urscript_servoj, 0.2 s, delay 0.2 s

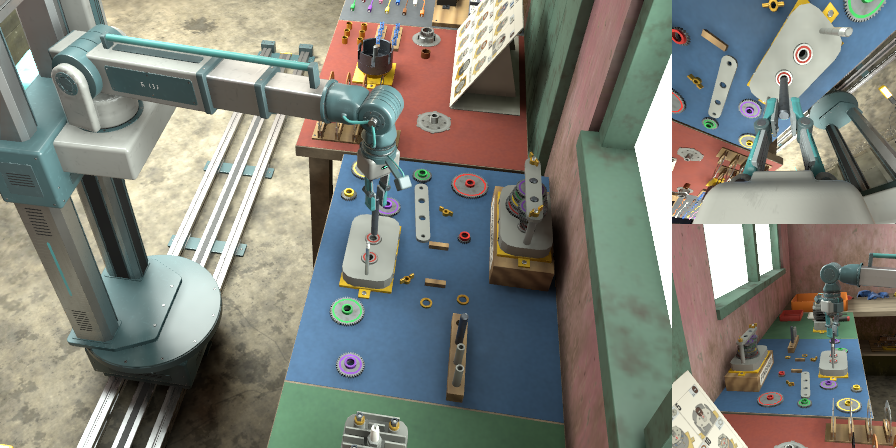R joints 14 95 103 103 0 -95 37, 695 -156 154, 0 0 -100, -77 -64 0, 14. Torso joints 628. Camera 788 -1183 1134, -12 69 -72, 99 17 0
servoj([0.2369, 1.6664, 0.103, 0.103, -0.0030, -1.6644, 0.6414])
rq_move(218)
set_torso([0.628])

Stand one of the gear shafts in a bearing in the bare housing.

servoj([0.2365, 1.6616, 0.103, 0.103, -0.0017, -1.6610, 0.6422])
rq_move(255)
